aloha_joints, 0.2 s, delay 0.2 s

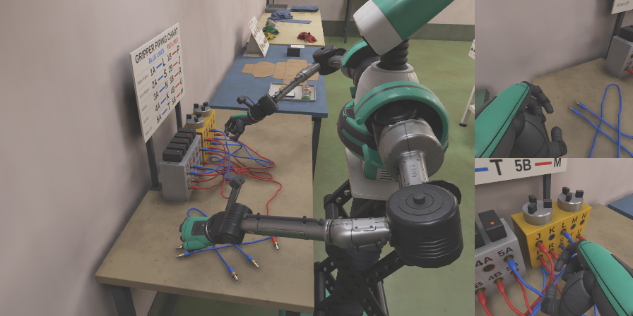R joints 67 69 -92 120 21 -66 137, 491 -254 146, 41 33 -85, 59 -80 -3, 13, tips 18 27 106, 18 66 107, 6 43 74, -10 40 66, -22 39 59. L joints 70 92 -91 111 107 -27 11, 433 322 180, -1 -50 -87, -100 3 -1, 13, tips 18 -27 106, 17 -67 108, 6 -43 74, -10 -40 66, -22 -39 59. Torso joints 390. Base. Camera 232 952 818, 16 -84 -53, -98 -18 0
[1.230, 1.603, -1.585, 1.936, 1.863, -0.464, 0.198, 0.14, 0.018, -0.027, 0.106, 0.017, -0.067, 0.108, 0.006, -0.043, 0.074, -0.010, -0.040, 0.066, -0.022, -0.039, 0.059, 1.174, 1.196, -1.614, 2.101, 0.372, -1.160, 2.397, 0.13, 0.018, 0.027, 0.106, 0.018, 0.066, 0.107, 0.006, 0.043, 0.074, -0.010, 0.040, 0.066, -0.022, 0.039, 0.059, 0.390, 0.000, 0.000, 0.000]

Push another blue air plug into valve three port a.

[1.228, 1.600, -1.587, 1.932, 1.864, -0.460, 0.195, 0.14, 0.018, -0.027, 0.106, 0.017, -0.067, 0.108, 0.006, -0.043, 0.074, -0.010, -0.040, 0.066, -0.022, -0.039, 0.059, 1.169, 1.097, -1.649, 2.192, 0.341, -1.027, 2.163, 0.13, 0.018, 0.027, 0.106, 0.018, 0.066, 0.107, 0.006, 0.043, 0.074, -0.010, 0.040, 0.066, -0.021, 0.039, 0.059, 0.391, 0.000, 0.000, 0.000]
